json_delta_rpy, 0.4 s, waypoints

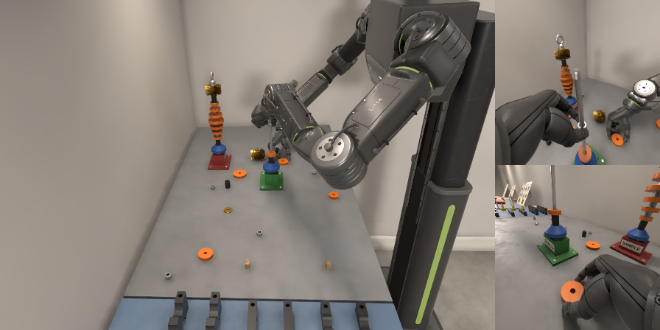R 371 -209 12, -29 50 -82, 87 50 0, 23, tips 13 14 105, 13 63 106, 6 37 63, -8 34 56, -18 33 50. L 416 -69 223, -29 -50 -82, -86 51 0, 3, tips 13 -28 104, 14 -51 105, 6 -38 53, -9 -36 47, -18 -35 43. Base. Camera 412 975 663, 7 -87 -49, -100 -5 -4

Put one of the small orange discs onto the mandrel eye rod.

{"right": {"position": {"x": 0.1, "y": 0.0, "z": -0.1}, "grip": 0.09, "thumb": {"thumb_x": 0.0, "thumb_y": 12.1, "thumb_z": -2.1}, "index": {"index_x": 0.9, "index_y": -12.5, "index_z": -3.1}, "middle": {"middle_x": 0.0, "middle_y": 0.0, "middle_z": -3.2}, "ring": {"ring_x": 0.0, "ring_y": 0.0, "ring_z": -3.1}, "little": {"little_x": 1.0, "little_y": 0.0, "little_z": -2.4}}, "left": {"position": {"x": -0.5, "y": 0.7, "z": -86.6}, "rotation": {"roll": 0.0, "pitch": -0.2, "yaw": 0.1}, "grip": 0.00, "thumb": {"thumb_x": 1.5, "thumb_y": -11.4, "thumb_z": -3.4}, "index": {"index_x": 1.6, "index_y": 11.7, "index_z": -4.0}, "middle": {"middle_x": 0.0, "middle_y": 0.0, "middle_z": -0.1}, "ring": {"ring_x": -0.2, "ring_y": -0.2, "ring_z": -0.3}, "little": {"little_x": 0.4, "little_y": 0.0, "little_z": 0.0}}, "base": {"forward": 0.0, "left": 0.1, "turn_left": 0.0}}
